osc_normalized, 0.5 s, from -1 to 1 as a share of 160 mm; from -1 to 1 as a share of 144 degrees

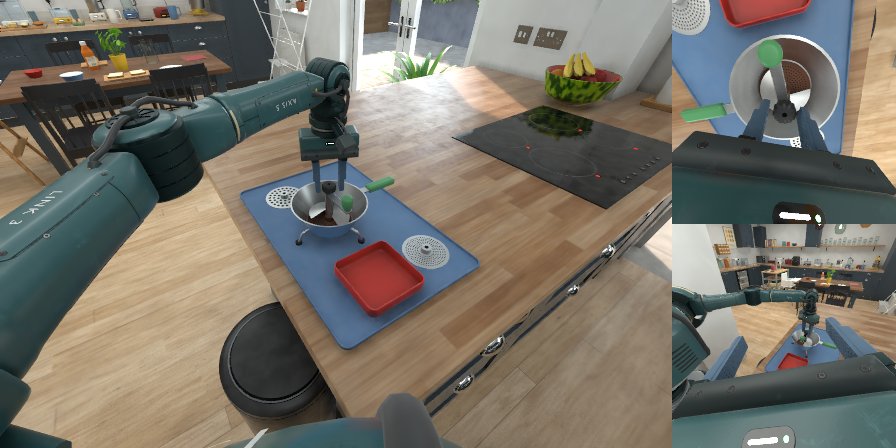R 360 -237 436, 31 94 -13, 93 -28 23, 110. L 625 135 136, 0 0 -100, -34 94 0, 39. Base. Head 11 41. Camera 112 17 486, 74 15 -66, 20 -98 0

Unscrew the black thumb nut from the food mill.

[0.000, 0.000, 0.000, 0.000, 0.000, 0.000, -1.00, 0.000, 0.000, -0.001, 0.000, -0.001, -0.009, 0.58, 0.000, 0.000, 0.000, 0.000, 0.000]
